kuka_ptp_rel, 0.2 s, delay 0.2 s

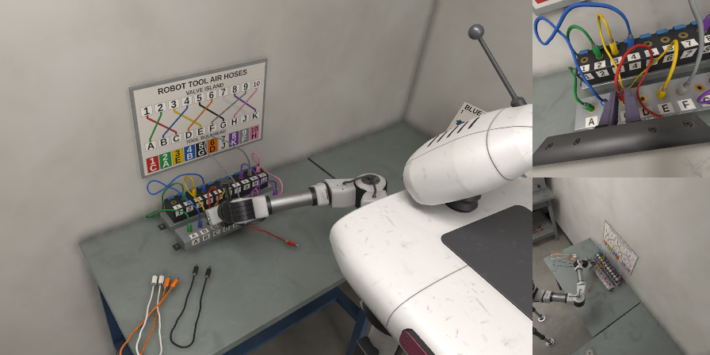R joints 39 88 -99 113 -147 68 81, 843 158 97, 78 10 -62, 13 -99 0, 12. Torso joints 619. Base. Camera -142 542 1025, 69 -41 -60, -47 -88 6

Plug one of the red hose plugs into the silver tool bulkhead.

PTP_REL {A1 -0.04, A2 -0.99, A3 -0.86, A4 -0.46, A5 -1.31, A6 -0.41, A7 0.26}
GRIP(0.0)
